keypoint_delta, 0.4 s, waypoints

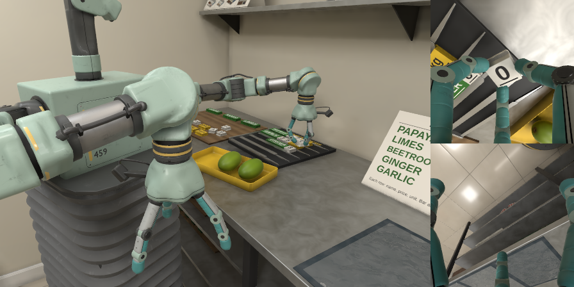R -65 336 432, 0 100 0, 63 0 78, 142, tips 0 -82 147, 71 41 147, -71 41 147. L 342 427 1147, 1 100 0, 27 0 -96, 38, tips 0 26 145, 24 -13 146, -23 -13 146. Base. Camera 523, 0 36 93, 100 0 0

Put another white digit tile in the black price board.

R500500501501499499500500500 L528520491504500520492499483t500494498i489504496m511503496 B500500500
